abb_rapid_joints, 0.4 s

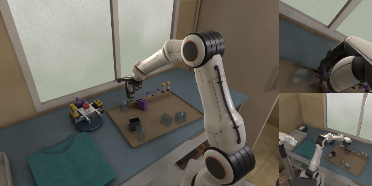R joints 30 25 101 -40 20 40, 650 -357 86, 4 -5 -100, 71 -70 6, 5, tips 21 52 176, 34 77 178, 9 80 177, -14 58 85, -30 58 77. Torso joints 512. Base. Camera 121 467 709, 42 -74 -52, -87 -50 1
MoveAbsJ [29.6,24.7,101.2,-40.3,20.3,40.3], vmax, fine, tool0;
g_MoveTo 4.8;
Set_thumb [21.2,52.4,176.1];
Set_index [34.2,76.8,177.6];
Set_middle [8.6,80.2,177.3];
Set_ring [-13.7,57.9,85.0];
Set_little [-29.9,57.7,76.9];
Set_torso [512.2];
Set_base [0.0,0.0,0.0];

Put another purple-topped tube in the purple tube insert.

MoveAbsJ [29.3,21.0,98.3,-33.3,27.0,29.4], vmax, fine, tool0;
g_MoveTo 0.0;
Set_thumb [22.2,62.7,173.0];
Set_index [32.2,72.8,176.6];
Set_middle [8.5,75.5,175.4];
Set_ring [-14.8,59.1,80.1];
Set_little [-30.5,59.1,72.3];
Set_base [0.1,0.0,0.0];
